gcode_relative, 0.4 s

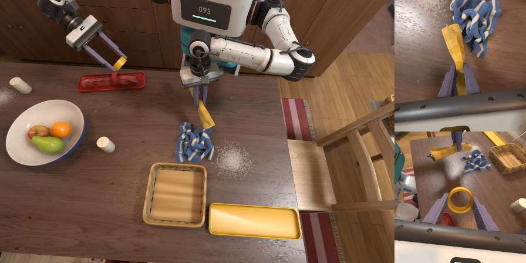R 424 -266 204, 8 74 -67, 98 -16 -7, 59. L 436 89 126, 9 6 -99, 61 -79 1, 18. Base. Camera 845 215 754, -41 -13 -90, -34 94 2

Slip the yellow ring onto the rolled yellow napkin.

T1 G91 G1 X-1.2 Y42.4 Z2.4 A5.2 B-1.8 C1.7 S53.7
T2 G91 G1 X-3.0 Y11.2 Z0.3 A-0.9 B1.4 C12.7 S12.4
